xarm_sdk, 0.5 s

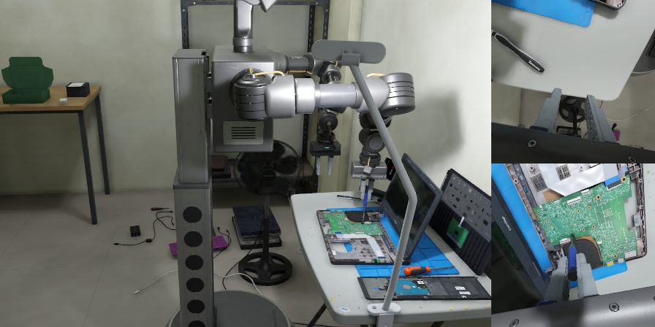R 470 -28 124, 1 7 -100, -99 12 0, 11. L 373 215 115, 0 0 -100, -100 -4 0, 33. Base. Camera 0 -1473 803, 4 93 -36, 100 -4 1
right.set_servo_cartesian([470.2, -28.4, 124.0, -179.7, 3.8, -97.2])
right.set_gripper_position(86)
left.set_servo_cartesian([372.8, 215.1, 114.8, 179.8, -0.1, -87.5])
left.set_gripper_position(254)
base.move(0.0, 0.0, 0.0)

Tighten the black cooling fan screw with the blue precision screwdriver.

right.set_servo_cartesian([470.4, -28.8, 120.9, -180.1, 4.4, -163.7])
right.set_gripper_position(2)
left.set_servo_cartesian([373.3, 215.2, 114.6, 179.8, -0.1, -87.5])
